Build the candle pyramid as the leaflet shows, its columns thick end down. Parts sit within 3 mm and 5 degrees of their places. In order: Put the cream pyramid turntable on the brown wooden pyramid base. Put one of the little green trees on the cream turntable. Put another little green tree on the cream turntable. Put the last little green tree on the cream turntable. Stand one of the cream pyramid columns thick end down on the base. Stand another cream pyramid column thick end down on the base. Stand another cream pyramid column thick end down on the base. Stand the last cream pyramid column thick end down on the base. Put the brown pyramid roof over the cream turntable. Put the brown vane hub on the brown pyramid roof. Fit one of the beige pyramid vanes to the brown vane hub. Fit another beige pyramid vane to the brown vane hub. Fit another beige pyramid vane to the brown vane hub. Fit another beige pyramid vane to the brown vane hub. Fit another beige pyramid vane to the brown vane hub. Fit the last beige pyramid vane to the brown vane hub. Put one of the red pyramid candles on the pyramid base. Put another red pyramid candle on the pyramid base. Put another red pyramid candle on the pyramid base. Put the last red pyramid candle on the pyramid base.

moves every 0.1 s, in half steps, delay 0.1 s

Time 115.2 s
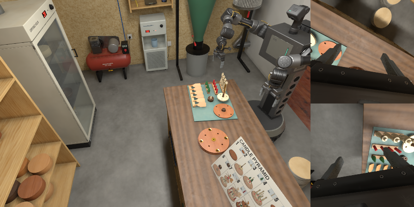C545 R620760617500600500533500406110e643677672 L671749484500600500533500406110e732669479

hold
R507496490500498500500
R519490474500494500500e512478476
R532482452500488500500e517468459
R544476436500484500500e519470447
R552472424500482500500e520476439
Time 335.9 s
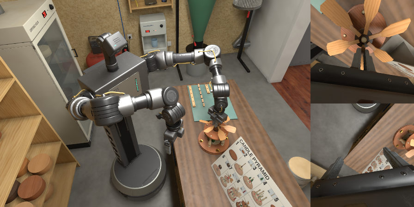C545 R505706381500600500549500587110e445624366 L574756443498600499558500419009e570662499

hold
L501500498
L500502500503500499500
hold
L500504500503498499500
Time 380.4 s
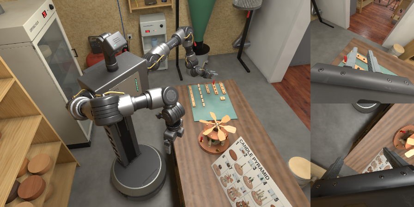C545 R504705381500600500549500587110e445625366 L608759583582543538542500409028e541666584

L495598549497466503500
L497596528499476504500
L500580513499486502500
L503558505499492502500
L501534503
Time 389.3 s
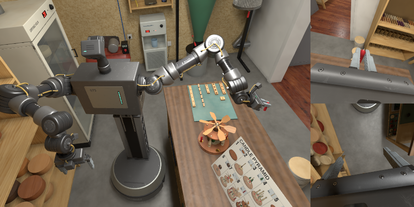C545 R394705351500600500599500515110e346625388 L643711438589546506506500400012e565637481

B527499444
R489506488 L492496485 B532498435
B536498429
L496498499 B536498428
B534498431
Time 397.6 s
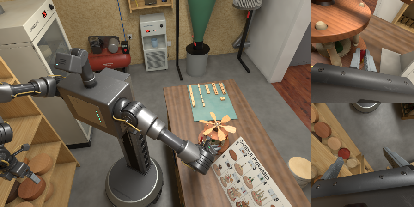C545 R337705343500600500597500475110e307625397 L583793425581545538542500409012e534712360

hold
L500500500
hold
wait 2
L487500494
L474500490
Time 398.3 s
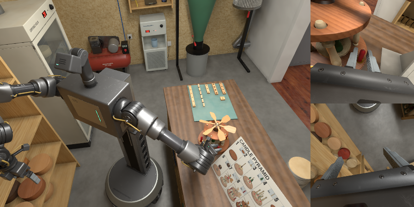C545 R337705343500600500597500475110e307625397 L583794425581545538542500409024e534713360

L456500482500496500500
L443496482500490500500
L435490487500480500500
L435486498500470500500
L440480510501464498500
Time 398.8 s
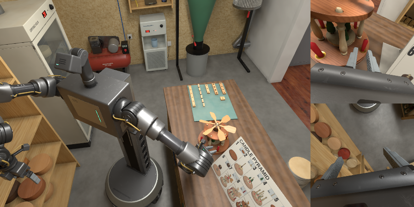C545 R337705343500600500597500475110e307625397 L572793422578546543548500413024e532712357

L440478516501462498500
L438478516500462500500
L439478512500466500500
L449484507500476500500
L461488504500486500500
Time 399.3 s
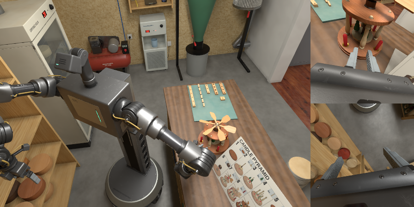C545 R337705343500600500597500475110e307625397 L557788425561545564573500431024e534704355

L480494502
hold
hold
L500500500
hold
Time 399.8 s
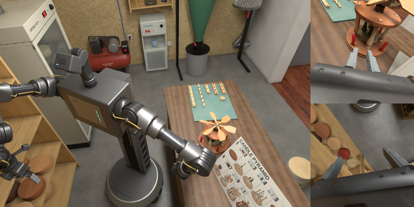C545 R337705343500600500597500475110e307625397 L552786425557545568577500436024e534704354

hold
hold
hold
hold
hold
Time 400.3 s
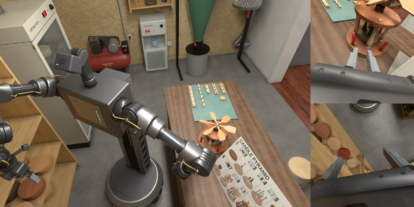C545 R337705343500600500597500475110e307625397 L552786425557545568577500436024e534704354

done
